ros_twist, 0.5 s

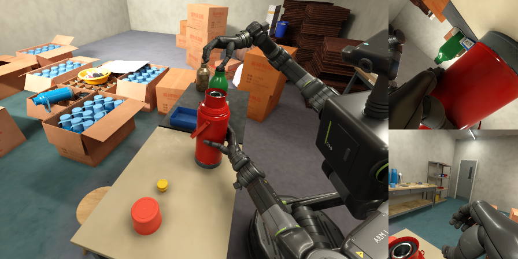R 573 -224 403, 40 57 -71, 88 -3 47, 40, tips 14 19 125, 21 74 125, 4 74 126, -12 75 121, -27 77 109. L 565 -92 143, 87 -49 6, 49 87 2, 96, tips 1 2 123, 21 -129 110, 4 -128 113, -12 -127 110, -29 -119 91. Camera 638 487 634, 0 -79 -62, -100 -3 4

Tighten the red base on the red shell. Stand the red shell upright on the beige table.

right_twist: {linear: {x: -0.001, y: 0.000, z: -0.001}, angular: {x: 0.00, y: 0.00, z: 0.00}}
right_gripper: {position: 0.040}
right_thumb: {thumb_x: 0.000, thumb_y: 0.000, thumb_z: 0.000}
right_index: {index_x: 0.000, index_y: 0.000, index_z: 0.000}
right_middle: {middle_x: 0.000, middle_y: 0.000, middle_z: 0.000}
right_ring: {ring_x: 0.000, ring_y: 0.000, ring_z: 0.000}
right_little: {little_x: 0.000, little_y: 0.000, little_z: 0.000}
left_twist: {linear: {x: -0.034, y: -0.004, z: 0.007}, angular: {x: 0.00, y: 0.00, z: 0.00}}
left_gripper: {position: 0.096}
left_thumb: {thumb_x: 0.007, thumb_y: 0.042, thumb_z: -0.011}
left_index: {index_x: 0.000, index_y: -0.017, index_z: -0.014}
left_middle: {middle_x: 0.000, middle_y: -0.016, middle_z: -0.014}
left_ring: {ring_x: -0.001, ring_y: -0.016, ring_z: -0.014}
left_little: {little_x: -0.006, little_y: -0.016, little_z: -0.018}
